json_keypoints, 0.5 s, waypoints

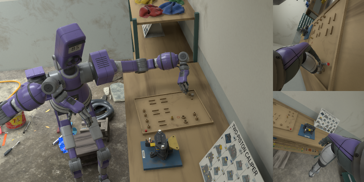R 481 -55 1089, 0 1 -100, 67 74 1, 96, tips 15 -12 123, 21 106 124, 4 106 125, -13 107 122. L 238 692 863, 34 22 -91, -59 80 -3, 6, tips 15 -31 124, 16 -61 125, 7 -44 68, -10 -40 60. Base. Camera 1690 -211 2014, -78 30 -55, 40 91 -7
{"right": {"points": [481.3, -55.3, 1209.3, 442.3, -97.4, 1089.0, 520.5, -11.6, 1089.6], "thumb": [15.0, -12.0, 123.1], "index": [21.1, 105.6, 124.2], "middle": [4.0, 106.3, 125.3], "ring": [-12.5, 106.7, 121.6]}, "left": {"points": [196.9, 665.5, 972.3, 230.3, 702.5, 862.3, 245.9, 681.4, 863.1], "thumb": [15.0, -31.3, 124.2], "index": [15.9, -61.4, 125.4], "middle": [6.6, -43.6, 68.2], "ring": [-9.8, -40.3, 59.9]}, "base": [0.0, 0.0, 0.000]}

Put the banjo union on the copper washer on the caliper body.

{"right": {"points": [481.4, -55.3, 1209.2, 442.3, -97.3, 1088.9, 520.5, -11.6, 1089.5]}, "left": {"points": [197.0, 665.4, 974.6, 232.2, 699.9, 864.8, 244.1, 683.8, 865.3], "thumb": [15.1, -38.9, 122.1], "index": [17.0, -53.2, 123.1], "middle": [6.7, -44.6, 63.9], "ring": [-9.8, -42.1, 56.9]}}
